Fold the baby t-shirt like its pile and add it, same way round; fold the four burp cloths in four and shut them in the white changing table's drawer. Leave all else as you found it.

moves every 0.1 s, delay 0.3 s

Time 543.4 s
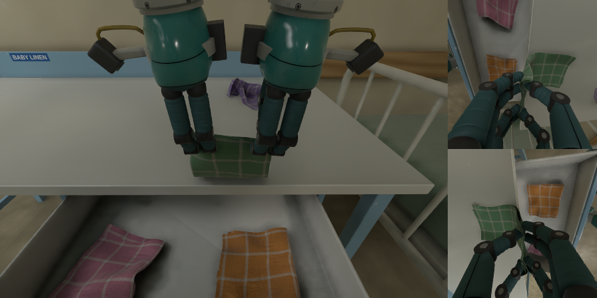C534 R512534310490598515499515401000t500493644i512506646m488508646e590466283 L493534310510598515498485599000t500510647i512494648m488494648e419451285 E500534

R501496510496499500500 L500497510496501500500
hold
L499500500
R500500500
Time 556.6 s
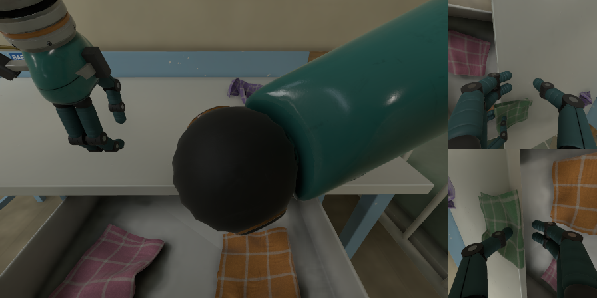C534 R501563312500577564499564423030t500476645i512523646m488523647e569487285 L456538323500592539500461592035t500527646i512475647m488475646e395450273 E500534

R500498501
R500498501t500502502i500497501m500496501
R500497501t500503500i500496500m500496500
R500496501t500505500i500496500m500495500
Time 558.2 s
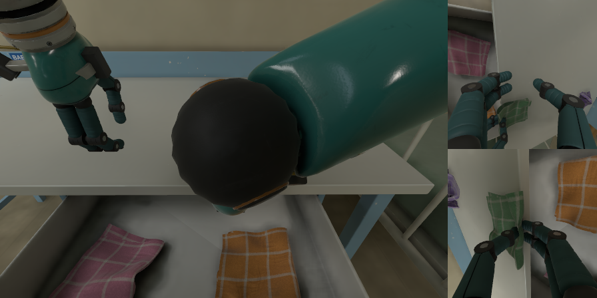C534 R501559313500577564500564423000t500488647i512506648m488505648e570485286 L456538323500592539500461592035t500527646i512475647m488475646e395450273 E500534

Rm500486493
hold
hold
R500495497499500500500
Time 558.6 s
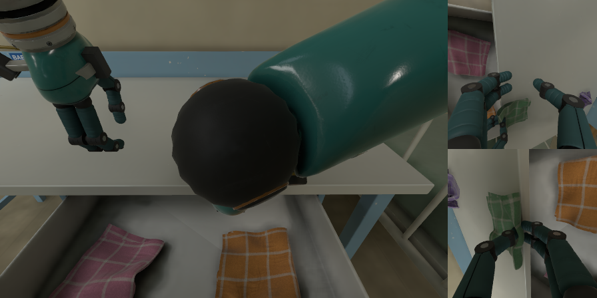C534 R501559313500577564500564423000t500490647i512505647m488504648e570485286 L456538323500592539500461592035t500527646i512475647m488475646e395450273 E500534

R500490495497500500500e500490503
R500488494496500500500 Le502497501
R500488494496500500500
R500487494497500500500
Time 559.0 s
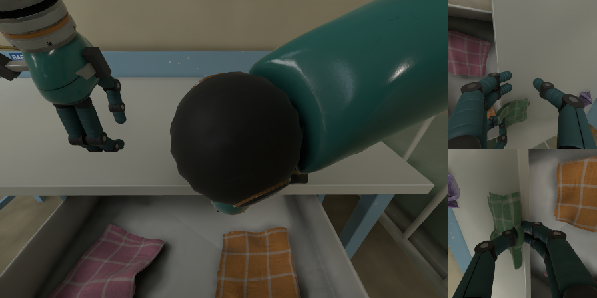C534 R501558312500577563500563423000t500490647i512505647m488504647e570485286 L456538323500592539500461592035t500527646i512475647m488475646e395450273 E500534

R500487493497500500500
R499487492497500499500
R497487491497500499500
R494487490497500500500
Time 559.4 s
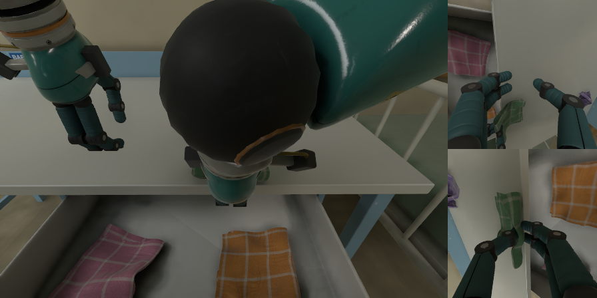C534 R501552309500581559500559419000t500490647i512505647m488504647e571480287 L456538323500592539500461592035t500527646i512475647m488475646e395449273 E500534

R493487489
R492488490498500500500
R491489491497500500500
R490492493497500500500
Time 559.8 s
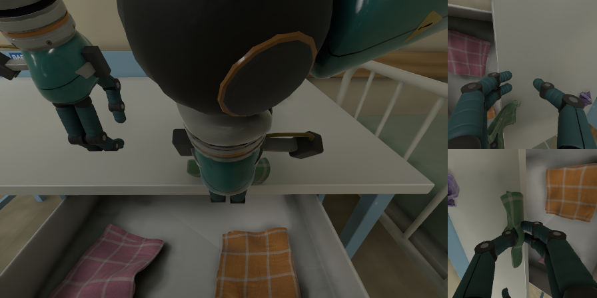C534 R499547305500583556500556417000t500490647i512505647m488504647e570477287 L456538323500592539500461592035t500527646i512475647m488475646e395449273 E500534

R491495495498500500500
R490499498
R488503500e488499500
R487506502
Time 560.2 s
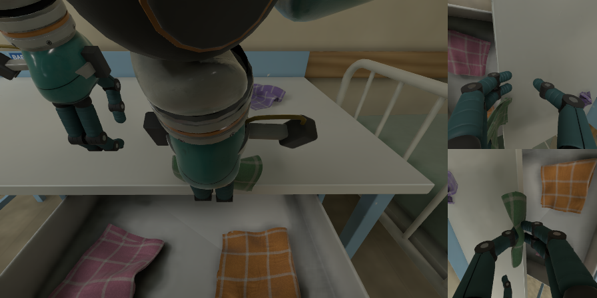C534 R495543301500585552500552415000t500490647i512505647m488504647e567475288 L456538323500592539500461592035t500527646i512475647m488475646e395449273 E500534

R485508502
R486512502
R487512502
R490513502
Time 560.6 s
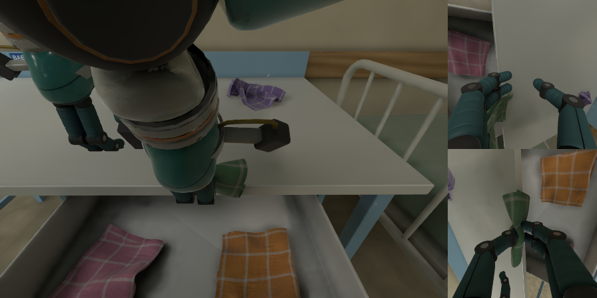C534 R490544301500585552500552415000t500490647i512505647m488504647e562475288 L456538323500592539500461592035t500527646i512475647m488475646e395449273 E500534

R493513502
R496515503
R499516505501500500500
R500518506502500500500
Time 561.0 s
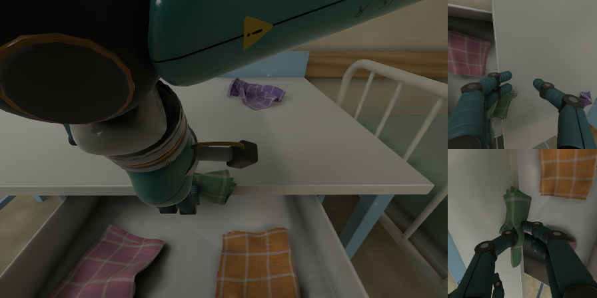C534 R485550302500585552500552415000t500490647i512505647m488504647e556479287 L456538323500592539500461592035t500527646i512475647m488475646e395450273 E500534

R501520507
R501519508501500501500
R500517507501500500500
R500510504
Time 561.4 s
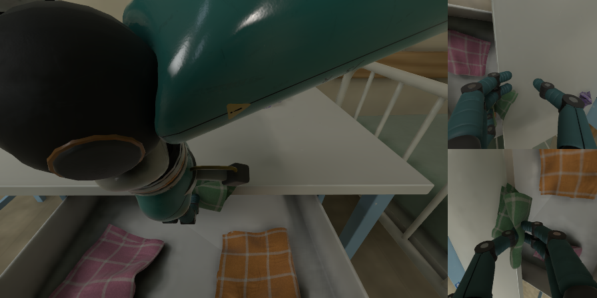C534 R484557304500585553500553415000t500490647i512505647m488504647e554484286 L456538323500592539500461592035t500527646i512475647m488475646e395450273 E500534

hold
hold
hold
hold
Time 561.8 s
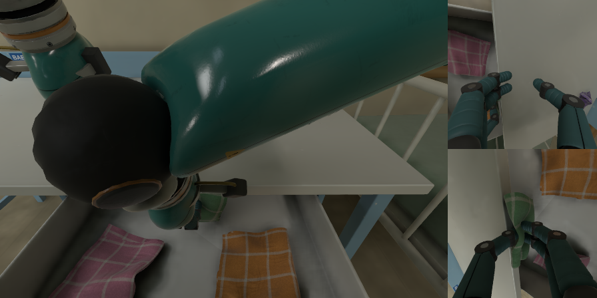C534 R484563307500584554500554416000t500490647i512505647m488504647e554488285 L456538323500592539500461592035t500527646i512475647m488475646e395450273 E500534

hold
hold
R499499499
hold
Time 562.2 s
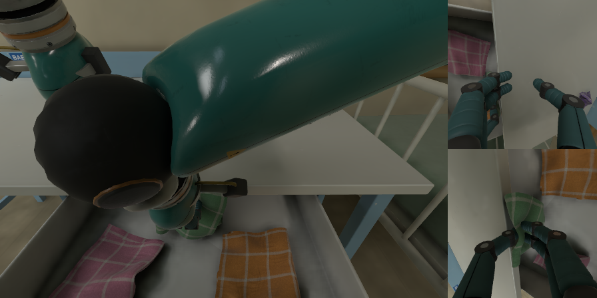C534 R485563307500584554500554416000t500490647i512505647m488504647e554488285 L456538323500592539500461592035t500527646i512475647m488475646e395450273 E500534

hold
hold
hold
hold
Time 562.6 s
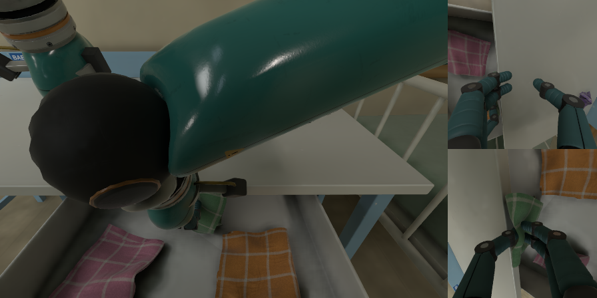C534 R484563307500584554500554416000t500490647i512505647m488504647e554488285 L456538323500592539500461592035t500527646i512475647m488475646e395450273 E500534

hold
hold
hold
hold
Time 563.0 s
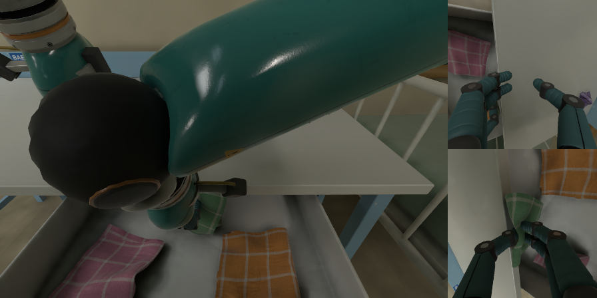C534 R484563307500584554500554416000t500490647i512505647m488504647e554488285 L456538323500592539500461592035t500527646i512475647m488475646e395450273 E500534

hold
hold
hold
hold
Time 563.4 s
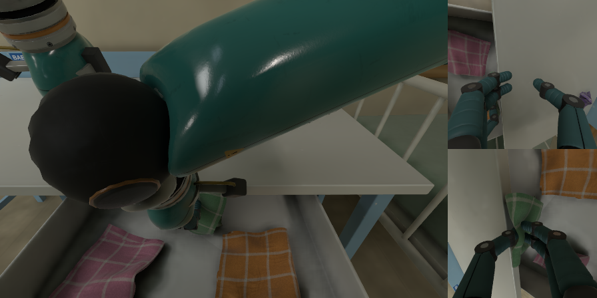C534 R484563307500584554500554416000t500490647i512505647m488504647e554488285 L456538323500592539500461592035t500527646i512475647m488475646e395450273 E500534

hold
R500504500501500500500
R500508500
R500510500502500500500
R501510500
R501512498499500500500e499504499
R500513496497499500500e499504499
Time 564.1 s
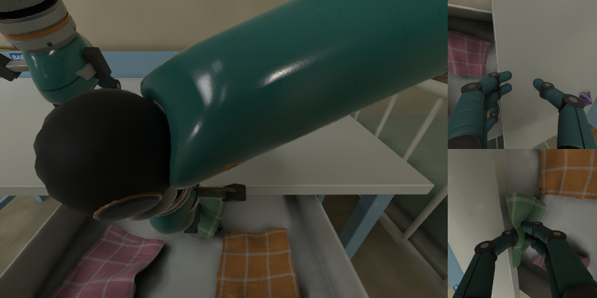C534 R484565307500583555500555417000t500490647i512505647m488504647e554489285 L456538323500592539500461592035t500527646i512475647m488475646e395450273 E500534

R499513493497499500500e499506498
R500514491497500500500
R500513489496500501500
R500512488496500501500
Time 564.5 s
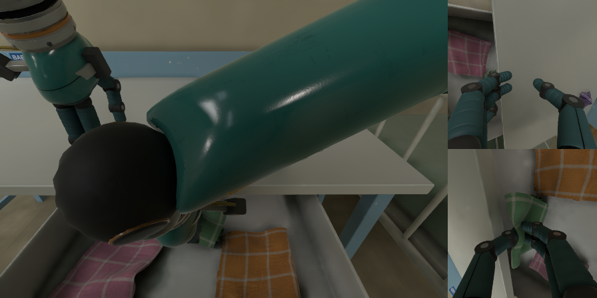C534 R484570305500584554501554416000t500490647i512505647m488504647e553491284 L456538323500592539500461592035t500527646i512475647m488475646e395449273 E500534

R500510489495500500500
R500510489494500499500
R500508488494500500500
R500507488494500500500
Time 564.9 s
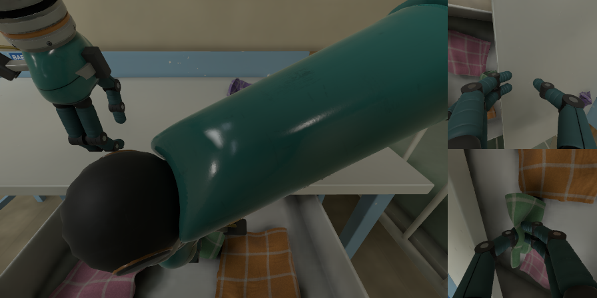C534 R484576301499587549500549413000t500490647i512505647m488504647e553495283 L456538323500592539500461592035t500527646i512475647m488475646e395449273 E500534

R500506488494500500500
R500506488493500500500
R500505489491501500500
R501504491489501500500
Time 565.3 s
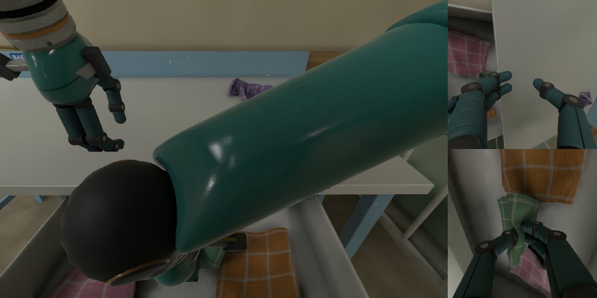C534 R484579295500591541500541409000t500490647i512505647m488504647e553497282 L456538323500592539500461592035t500527646i512475647m488475646e395449273 E500534

R500503491488500500500
R500502492489500500500
R500501495493500500500
hold
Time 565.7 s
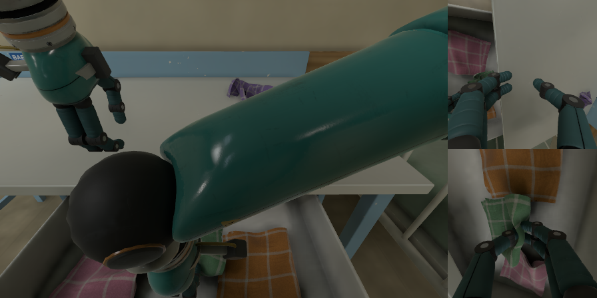C534 R484581290500596528500528404000t500490647i512505647m488504647e554498282 L456538323500592539500461592035t500527646i512475647m488475646e395450273 E500534

hold
R500500501t500519491i500489494
R500500502t500515493i500492496m500491495
R500500502t500502497i500503499m500503498
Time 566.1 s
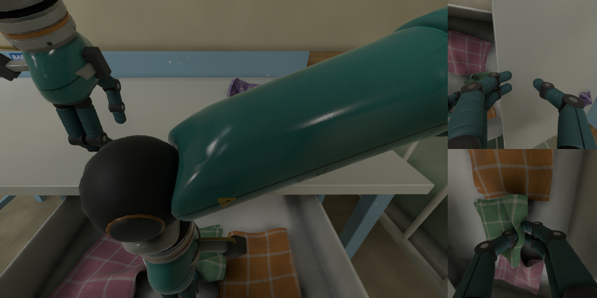C534 R484582289500598520500520402000t500490647i512505647m488504647e555499281 L456538323500592539500461592035t500527646i512475647m488475646e395450273 E500534

R500500502t500500499i500503500m500504499
R500499502t500490499i500512500m500513500
R500499502t500494500i500507500m500508500
R500500503t500489500i500511500m500512500
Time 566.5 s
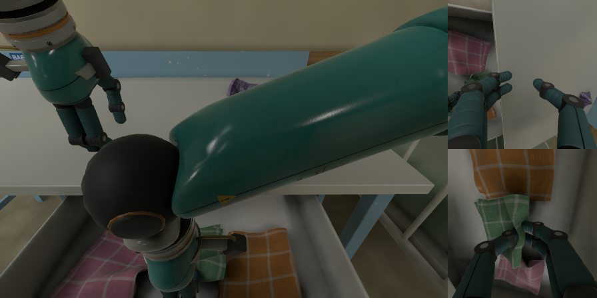C534 R484582289500598520500520402000t500491645i512507646m488506646e555499281 L456538323500592539500461592035t500527646i512475647m488475646e395450273 E500534

R500499502t500496500i500504500m500504500
R500495499499500500500t500494500i500506500m500506500
R500492497498500500500i500504500e500493503
R500490495498500500500
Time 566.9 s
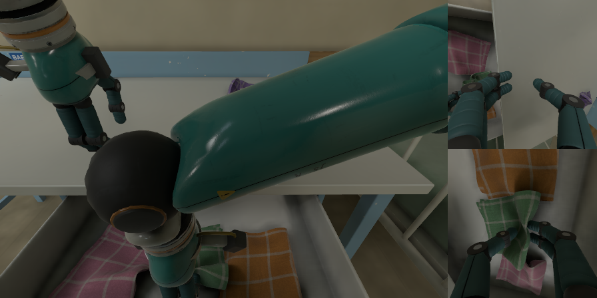C534 R484582290500598520500520402019t500481645i512517646m488517646e555498282 L456538323500592539500461592035t500527646i512475647m488475646e395449273 E500534

R500489495498500500500
R500489496498500500500
R500487497498500500500t500499500i500501500m500502500
R501484499498500500500
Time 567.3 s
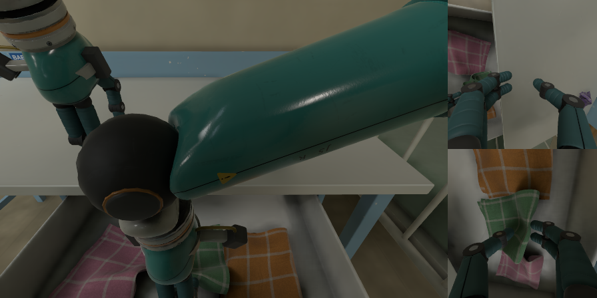C534 R484578289500599517500517401027t500477645i512522646m488521646e555496283 L456538323500592539500461592035t500527646i512475647m488475646e395449273 E500534

R501481501498500500500i500501500
R501478503498500500500
R502477503498500499500
R502475503498500500500
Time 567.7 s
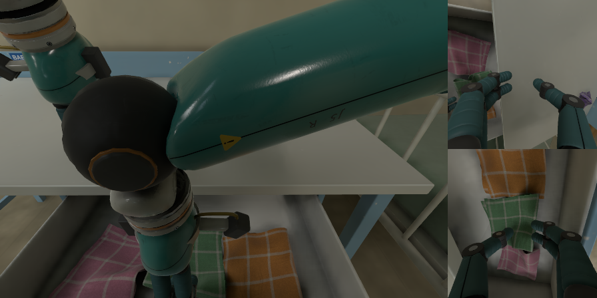C534 R485572288499599514500514401029t500476645i512522646m488523646e557493284 L456538323500592539500461592035t500527646i512475647m488475646e395450273 E500534

R503476504498500500500
R503477504498500500500
R502480503
R501488502
